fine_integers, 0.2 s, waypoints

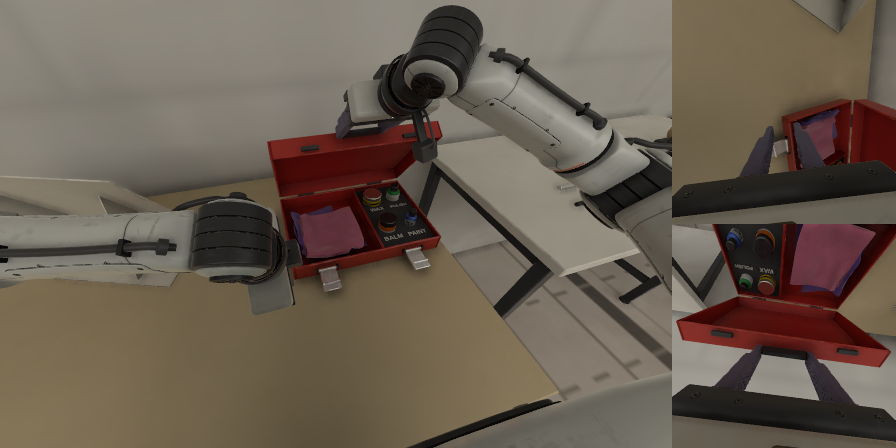R 609 -202 290, 79 0 -62, 0 100 0, 80. L 431 2 116, 47 -9 -88, 88 2 47, 36. Base. Head -15 45. Camera 149 -22 503, 69 -19 -70, -26 -96 0
60938,-20168,29026,14,22351,0,8000,43142,203,11566,19104,19110,3847,3636,0,0,0,-2682,7781

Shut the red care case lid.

56436,-20258,26124,28,23430,27,7500,43113,187,11571,19098,19109,3867,3636,-9,-2,0,-2686,7781
